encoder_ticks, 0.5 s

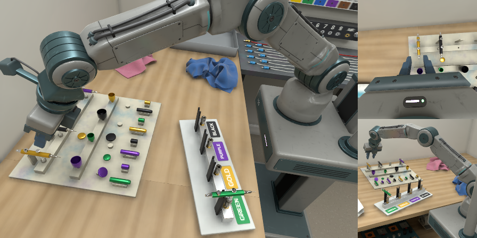R joints -31 54 2 52 -19 52 39, 738 358 940, 46 1 -89, 3 -100 0, 32. Torso joints 453. Base. Camera 441 654 1341, 3 -72 -70, -99 -13 9
1699,2662,2073,2635,1829,2640,2487,32,453,0,0,2048

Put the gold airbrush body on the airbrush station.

1712,2764,2065,2521,1830,2635,2483,32,453,0,0,2048
